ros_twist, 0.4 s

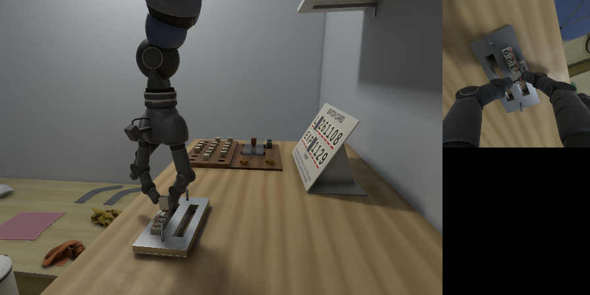R 202 -635 876, -1 0 -100, 40 92 0, 63, tips 0 -17 176, 15 17 178, -15 118 160. Base. Camera -298 -848 1122, 94 19 -27, 19 -98 -1

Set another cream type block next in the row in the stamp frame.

twist: {linear: {x: 0.000, y: -0.002, z: -0.008}, angular: {x: 0.05, y: -0.02, z: -0.04}}
gripper: {position: 0.048}
thumb: {thumb_x: 0.000, thumb_y: 0.000, thumb_z: 0.000}
index: {index_x: 0.000, index_y: 0.000, index_z: 0.000}
middle: {middle_x: 0.000, middle_y: 0.000, middle_z: 0.000}
cmd_vel: {linear: {x: 0.000, y: 0.000}, angular: {z: 0.000}}
